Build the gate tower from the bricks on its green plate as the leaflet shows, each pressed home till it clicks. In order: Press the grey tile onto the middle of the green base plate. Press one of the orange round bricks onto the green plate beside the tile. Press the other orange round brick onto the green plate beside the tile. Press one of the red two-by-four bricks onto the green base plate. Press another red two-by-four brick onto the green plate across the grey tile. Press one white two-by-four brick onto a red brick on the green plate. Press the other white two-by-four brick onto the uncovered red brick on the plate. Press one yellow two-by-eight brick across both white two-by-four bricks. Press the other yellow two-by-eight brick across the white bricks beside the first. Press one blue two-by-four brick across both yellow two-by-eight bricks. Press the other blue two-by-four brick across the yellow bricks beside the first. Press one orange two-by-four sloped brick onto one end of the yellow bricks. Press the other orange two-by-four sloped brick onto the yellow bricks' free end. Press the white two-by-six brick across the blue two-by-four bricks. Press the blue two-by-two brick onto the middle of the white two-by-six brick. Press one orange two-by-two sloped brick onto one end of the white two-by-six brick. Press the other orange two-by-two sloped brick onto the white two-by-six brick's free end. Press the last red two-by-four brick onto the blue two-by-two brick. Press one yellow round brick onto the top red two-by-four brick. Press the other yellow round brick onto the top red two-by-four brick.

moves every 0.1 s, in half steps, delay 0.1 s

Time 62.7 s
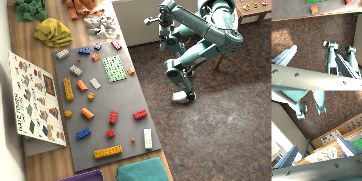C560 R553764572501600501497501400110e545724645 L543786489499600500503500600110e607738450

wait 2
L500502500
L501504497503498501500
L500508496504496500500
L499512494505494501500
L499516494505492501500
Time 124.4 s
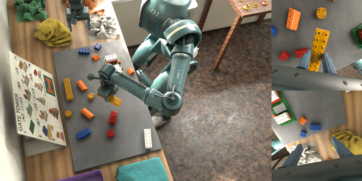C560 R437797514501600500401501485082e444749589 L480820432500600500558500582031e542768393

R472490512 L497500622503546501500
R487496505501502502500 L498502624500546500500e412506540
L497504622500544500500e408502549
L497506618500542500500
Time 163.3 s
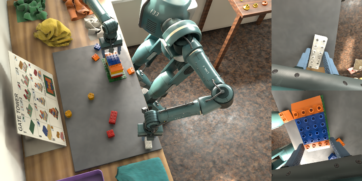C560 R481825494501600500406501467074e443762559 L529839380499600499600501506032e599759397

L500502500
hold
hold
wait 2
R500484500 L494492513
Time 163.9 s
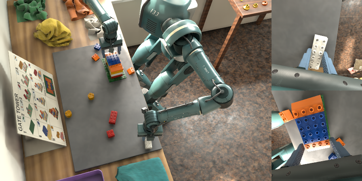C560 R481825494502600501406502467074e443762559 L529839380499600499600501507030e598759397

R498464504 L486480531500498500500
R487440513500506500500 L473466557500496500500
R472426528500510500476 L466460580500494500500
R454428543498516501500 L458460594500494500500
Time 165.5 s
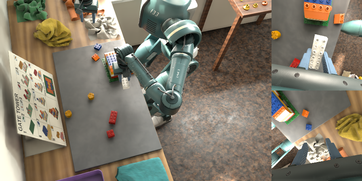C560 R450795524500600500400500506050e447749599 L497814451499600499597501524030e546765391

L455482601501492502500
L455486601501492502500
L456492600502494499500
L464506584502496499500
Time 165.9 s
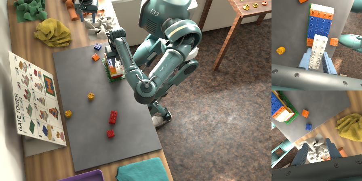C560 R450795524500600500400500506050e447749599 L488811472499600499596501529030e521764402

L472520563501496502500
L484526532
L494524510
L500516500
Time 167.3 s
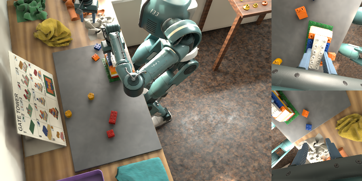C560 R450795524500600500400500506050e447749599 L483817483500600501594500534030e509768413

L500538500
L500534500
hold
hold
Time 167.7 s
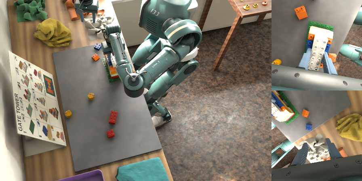C560 R450795524500600500400500506050e447749599 L483819483499600501594501534031e509769412

L500512500
L500502500499500498511
L500500500
hold
hold
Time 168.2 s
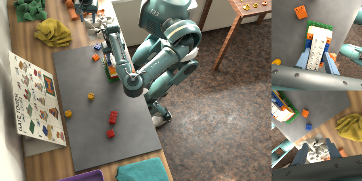C560 R450795524500600500400500506050e447749599 L483819483500600500594500534042e509769413

R500502500 L500496500500502500539
R503514498500504500500 L500482500
R507530496500510500500 L500462496500498500500
R514556492500516500500 L499440475500488500500e516462479
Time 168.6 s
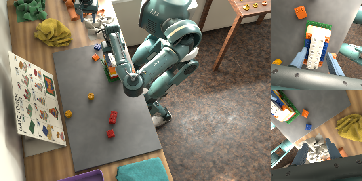C560 R450796524500600500400500507050e447750599 L483817483500600500594500533060e509768413

R519576489500522500500 L500430449500478500500
R524590486500524500500 L503458415500466500500
R524594486500526500500 L504494389500456500500
R523592484500526500500 L504522377500450500500
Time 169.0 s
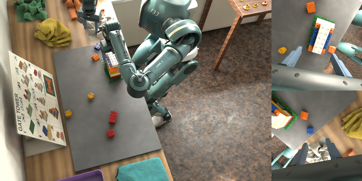C560 R454810522500600500402500521050e446755597 L483806474500600500589500547081e516762406

R521586485500524500500 L505536379500450500500
R519572489499522498500 L505544381499452498500
R514558492499518498500 L505548381497452499500
R509540495500512500500 L505552386498452501500
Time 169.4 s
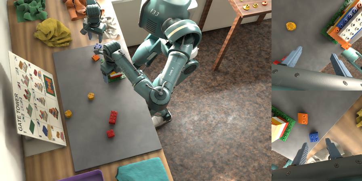C560 R458828519500600500407500538050e444764592 L484812448500600501566500575081e537765394

R507524496 L505556386500452500500
R503510498498502501500 L503554391500456500500e558502489
Re500496500 L505552397499460498500
L503544415498466501500
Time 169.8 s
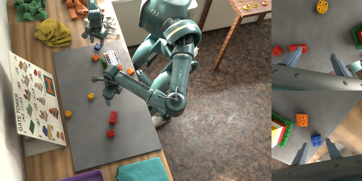C560 R460834518500600500410500543050e444768591 L485825421500600501534500594081e555767390

L503538431498472501500
L502528452498480501500
L500514472500488500500
L500506488
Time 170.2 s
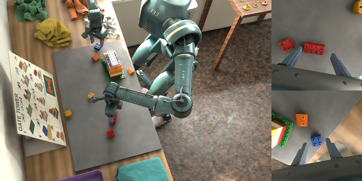C560 R460834518500600500410500543050e444767591 L486832409500600500518500598081e558768390

hold
hold
hold
R500522500502502499500
R501540502501502497460
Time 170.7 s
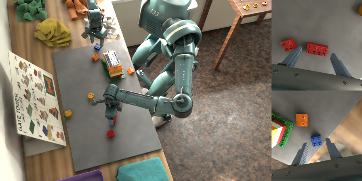C560 R460834518500600499410500543050e444767591 L486832407500600500515500599081e559768390

R501536502499502498460
R501518502500500500460
R500506500500500500460
hold
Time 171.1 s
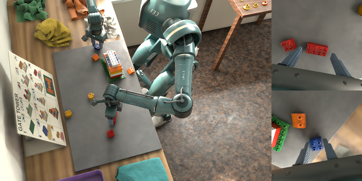C560 R460840519501600500410501544032e445770591 L486832408500600500516500599081e558768390

hold
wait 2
R501484497
R502462496500502500500
R509430488500508500500
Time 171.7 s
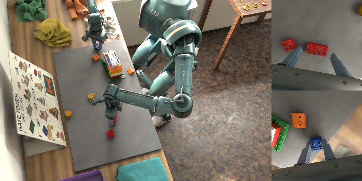C560 R460839518501600500410501544031e445770591 L486832408500600500516500599081e558768390

R518406475500516500500
R532400456500528500500e487450447
R545406439502540499500
R557426423502550499500
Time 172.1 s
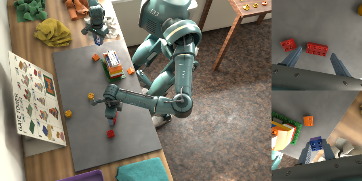C560 R464822513501600499416501554031e443762586 L486832408500600500516500599081e558768390

R564444411502556499500
R566464408499558498500
R563480410499558498500
R551500426499548498500
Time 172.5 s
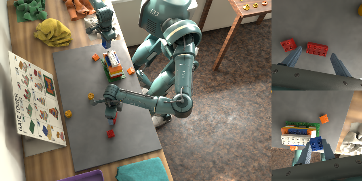C560 R476809496501600501442500582031e442755563 L486832408500600500516500599081e558768390

R539512444500536500500
R521520469500520500500
R507522489
R500516500
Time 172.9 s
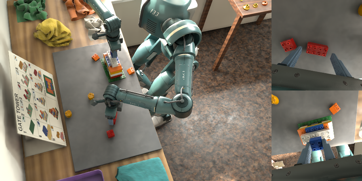C560 R485811484501600501467500594031e446756548 L486832408500600500516500599081e558768390

hold
hold
hold
R493500500500498500500
R487502498499496503500
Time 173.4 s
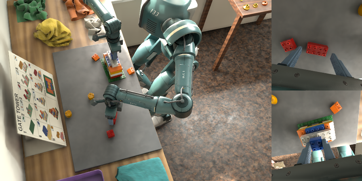C560 R485812484501600501466500594031e446756548 L486832408500600500516500599081e558768390

R490504499499496503500
hold
R500504500500498500500
R500508500
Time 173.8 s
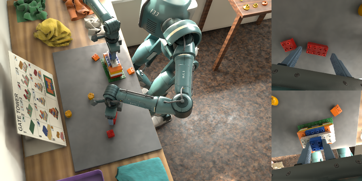C560 R483813484500600500464500593031e445756549 L486832408500600500516500599081e558768390

R500512500
R499516498
R499522498
R499528498
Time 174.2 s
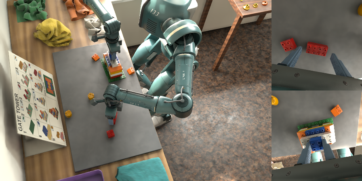C560 R483813484499600500464500593031e445756548 L486832408500600500516500599081e558768390

R500524500
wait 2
R500510500
R500502500500500500511
R500500500
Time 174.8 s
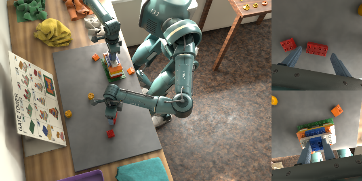C560 R483815484500600500464500593031e445757548 L486832408500600500516500599081e558768390

hold
hold
R500496500500500500508
R500482500
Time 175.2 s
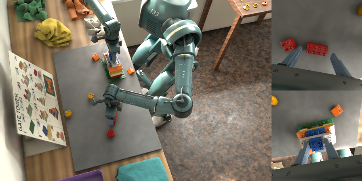C560 R483815484500600500464500593042e445757548 L486832408500600500516500599081e558768390

R497466502500504500500
R485452511499520498500
R470448520499538498500
R454480532500556500500e491478547
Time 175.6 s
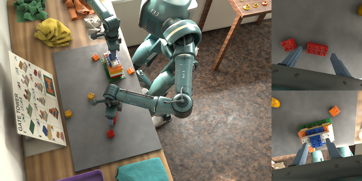C560 R482808484500600500469500595050e445754550 L486832407500600500516500599081e558768390

R445522537500568500500e489502553
R440556540500574500500e488522558
R440574540500572500500
R443584538500568500500
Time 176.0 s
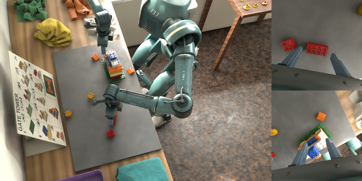C560 R471810491500600500515500599050e443753561 L486832408500600500516500599081e558768390

R449584535500564500500
R459574529500552500500
R470562520500536500500
R483544510500520500500
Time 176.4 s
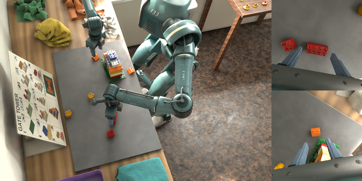C560 R460829499500600500559500581050e442764572 L486832408500600500516500599081e558768390

R491526505500510500500
R497512502
hold
hold
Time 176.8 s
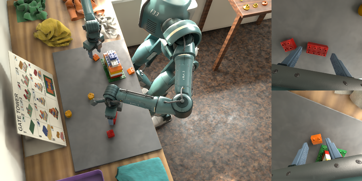C560 R458834500500600500565500576050e442766572 L486832408500600500516500599081e558768390

hold
R500522500
R498542501503500501460
R498538501503500501460
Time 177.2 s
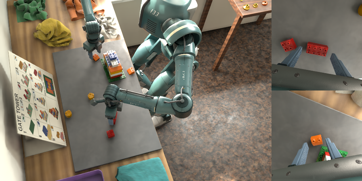C560 R458837500500600500564500576050e442766572 L486832408500600500516500599081e558768390

R500518500500500500460
R500506500498500501462
hold
hold
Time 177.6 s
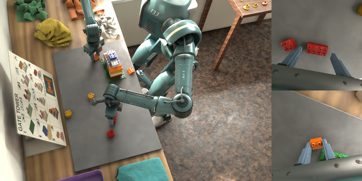C560 R458840500500600501564500576031e442769572 L486832408500600500516500599081e558768390

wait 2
R500484500500498500500
R502460499500494500500
R508424498500474500500
R516402495500452500500
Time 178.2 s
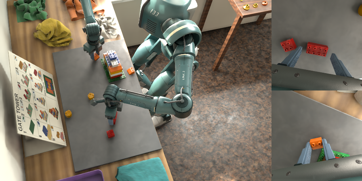C560 R458837500500600500563500578031e442767572 L486832408500600500516500599081e558768390

R520404491500434500500
R522420490502426499500
R524438490502422499500e503460485
R524448490500420500500e503468485
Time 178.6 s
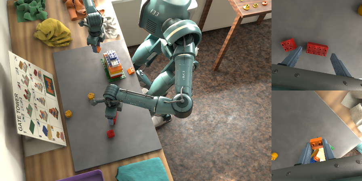C560 R462818499500600500525500597031e442758571 L486832408500600500516500599081e558768390

R524456490500420500500
R523464491500420500500
R523472491500420500500
R523474489500420500500
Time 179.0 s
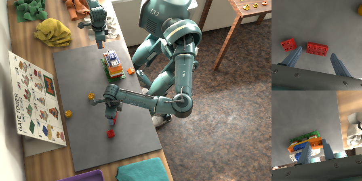C560 R467808497500600500468500595031e442753568 L486832408500600500516500599081e558768390

R523476489502420499500
R522480490502420499500
R523486491500420500500
R524490490500420500500
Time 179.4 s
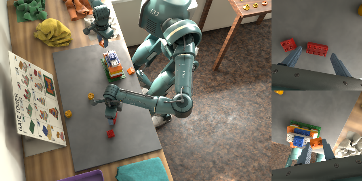C560 R472803495500600501421500562031e443751564 L486832408500600500516500599081e558768390

R524496490500420500500
R522500490500422500500
R523510491500422500500
R521518492501426502500
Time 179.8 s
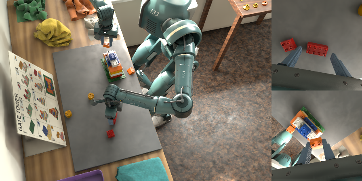C560 R476802493500600500400500509031e443752560 L486832408500600500516500599081e558768390

R517534493501442502500
R510546494500460500500
R506542499501478497500
R503530501
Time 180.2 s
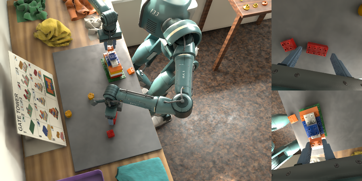C560 R480808491500600501406500467031e443756556 L486832408500600500516500599081e558768390

R502516499
hold
hold
hold
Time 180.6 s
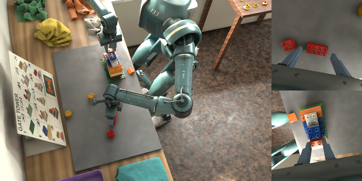C560 R480813491501600501407501463031e443759556 L486832408500600500516500599081e558768390

R499500498
R500502496
R501502495499500498500
R501502497
R500504500
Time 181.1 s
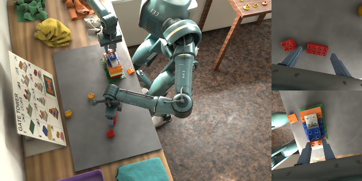C560 R480813490501600501407501463031e443759556 L486832408500600500516500599081e558768390

R500508500
R500512500
R500514500
R500518500
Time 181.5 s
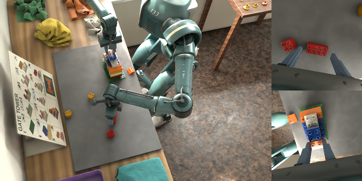C560 R480814490501600501407501464031e443760556 L486832408500600500516500599081e558768390

R500522500
hold
R500520500500500500500
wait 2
R500510500
